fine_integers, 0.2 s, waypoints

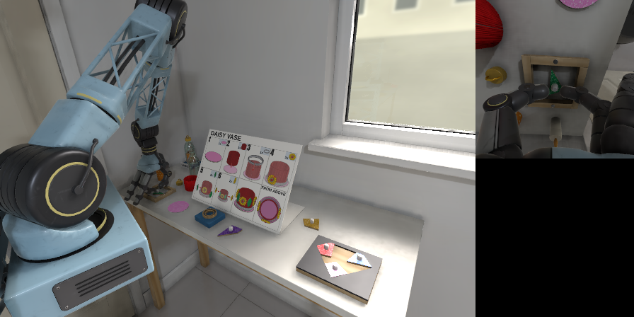R 372 514 782, 0 2 -100, -96 -29 0, 18, tips 0 -22 158, 30 122 159, 0 19 160, -30 124 158. Camera 102 -534 1326, 52 76 -38, 81 -58 -6
37225,51411,78178,-25128,18643,146,1766,0,-2200,15776,3034,12230,15923,0,1897,16044,-3034,12367,15799

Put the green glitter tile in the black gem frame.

37239,51451,78254,-22073,21937,290,1782,0,-2239,15779,3034,12515,15728,0,1865,16036,-3034,12463,15783
